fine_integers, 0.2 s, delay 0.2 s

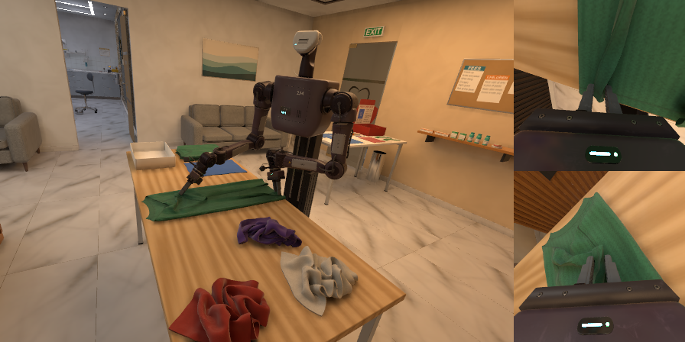R 539 -319 837, 66 -14 -74, -62 -66 -42, 20. L 128 -14 824, 15 39 -91, -33 -84 -42, 20. Base. Camera 1204 624 1423, -75 -56 -36, -63 77 11
53890,-31942,83682,-25103,12044,-10403,1967,12778,-1362,82425,-26634,4992,-1102,1978,0,0,0

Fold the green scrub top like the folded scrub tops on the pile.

53228,-32631,83934,-25104,12045,-10416,1967,12598,-2018,82665,-27185,5099,-961,1978,-11,2,2
